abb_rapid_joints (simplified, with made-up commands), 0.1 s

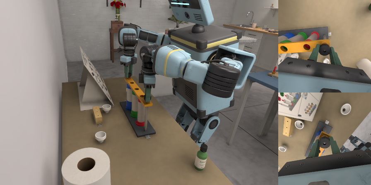R joints 115 32 -93 112 -79 90 128, 400 -110 1100, 0 0 -100, -76 -65 0, 33. L joints 114 46 -92 117 100 -92 -126, 396 192 1101, 0 0 -100, 29 96 0, 33. Torso joints 498. Base. Camera 705 910 1513, -31 -84 -45, -94 33 4
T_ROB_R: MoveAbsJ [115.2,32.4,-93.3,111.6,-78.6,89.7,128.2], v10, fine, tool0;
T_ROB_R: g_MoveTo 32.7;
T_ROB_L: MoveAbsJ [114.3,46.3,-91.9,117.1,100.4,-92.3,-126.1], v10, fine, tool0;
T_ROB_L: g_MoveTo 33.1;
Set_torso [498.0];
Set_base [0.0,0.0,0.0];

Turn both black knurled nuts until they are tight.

T_ROB_R: MoveAbsJ [116.6,32.1,-95.2,111.1,-77.6,88.3,151.6], v80, fine, tool0;
T_ROB_R: g_MoveTo 23.1;
T_ROB_L: MoveAbsJ [113.1,46.2,-90.8,116.9,100.0,-93.0,-149.6], v50, fine, tool0;
T_ROB_L: g_MoveTo 23.6;
Set_torso [499.0];
Set_base [0.1,0.1,0.0];
